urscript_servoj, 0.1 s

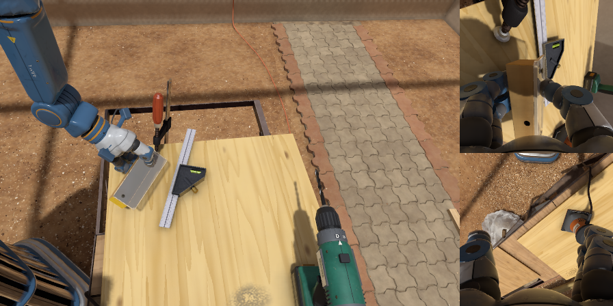R joints -21 47 9 71 -25 74 -53, 530 20 1133, 0 0 -100, 0 100 0, 115, tips 0 -72 116, 15 70 117, -15 70 117. L joints 41 33 -23 135 149 47 -4, 308 497 904, 60 32 -73, 68 27 68, 28, tips 0 14 115, 15 -36 117, -15 -37 117. Torso joints 246. Camera 675 252 1528, -28 51 -81, 81 58 8
servoj([-0.3604, 0.8134, 0.1601, 1.2409, -0.4435, 1.2937, -0.9246]) # right
rq_move(0) # right
set_thumb([0.000, -0.072, 0.116]) # right
set_index([0.015, 0.070, 0.117]) # right
set_middle([-0.015, 0.070, 0.117]) # right
servoj([0.7236, 0.5806, -0.4027, 2.3494, 2.6009, 0.8164, -0.0721]) # left
rq_move(193) # left
set_thumb([0.000, 0.014, 0.115]) # left
set_index([0.015, -0.036, 0.117]) # left
set_middle([-0.015, -0.037, 0.117]) # left
set_torso([0.246])

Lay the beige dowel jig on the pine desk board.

servoj([-0.3606, 0.8142, 0.1604, 1.2368, -0.4428, 1.2969, -0.9258]) # right
servoj([0.4893, 0.6659, -0.5469, 2.3326, 2.8295, 0.7900, -0.0124]) # left
rq_move(227) # left
set_thumb([0.000, -0.005, 0.100]) # left
set_index([0.015, -0.017, 0.111]) # left
set_middle([-0.015, -0.017, 0.111]) # left
